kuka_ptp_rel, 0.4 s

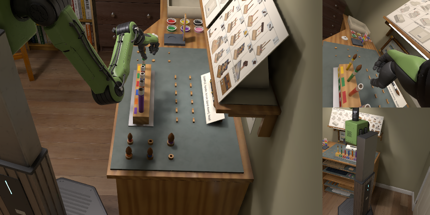R joints -1 26 111 -72 36, 494 -335 1053, 12 -9 -99, 88 -44 14, 29, tips 15 26 124, 24 69 125, 6 70 126, -10 40 63. Torso joints 931. Base. Camera -717 -719 1972, 69 18 -70, 29 -96 4

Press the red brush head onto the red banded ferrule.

PTP_REL {A1 -19.81, A2 15.97, A3 1.09, A4 20.29, A5 12.01}
GRIP(30.4)
SET_ring({ring_x 0.0, ring_y -0.1, ring_z 1.9})
